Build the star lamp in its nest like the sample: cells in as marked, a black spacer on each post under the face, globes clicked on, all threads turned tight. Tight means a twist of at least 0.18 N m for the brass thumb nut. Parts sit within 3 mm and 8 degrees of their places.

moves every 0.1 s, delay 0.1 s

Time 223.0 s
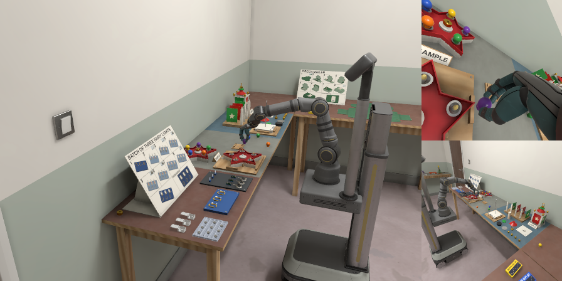C522 R550690733500600500444500583017t513524604i521553606m506553605e644630701

R495508489t502512497i498492497m499495499
R498504496
hold
hold
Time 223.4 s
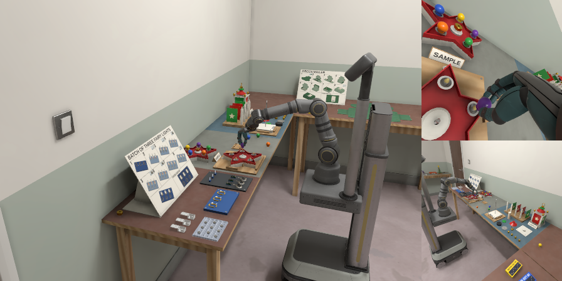C522 R547692727501600501445500583017t513523604i521553606m505553605e641631701

hold
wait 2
R501500502
hold
hold
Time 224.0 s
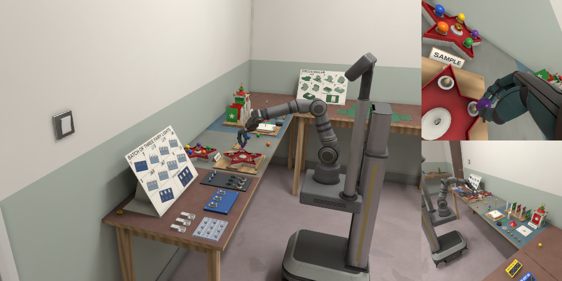C522 R547692727500600500444500583017t513523604i521553605m505552605e641631701

hold
hold
R499501501e500501504
R499503501
R499504501
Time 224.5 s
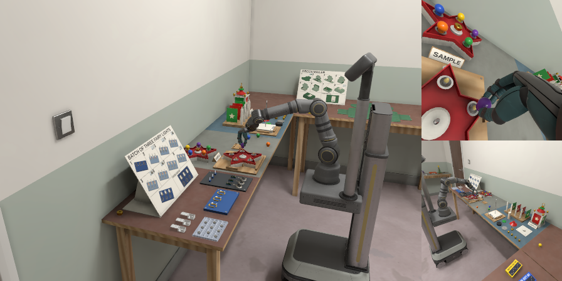C522 R548692727500600500444500583017t513523604i521553605m505552605e641631701

R499505501
R499505501
R500506501
R500506501
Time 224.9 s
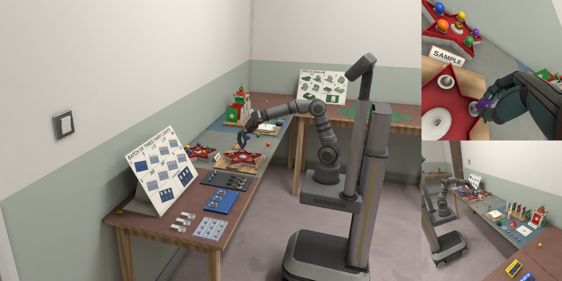C522 R547694727500600500445500583017t513523604i521553605m505552605e641631702

R500506501
R500506501
R500506501
R500506501
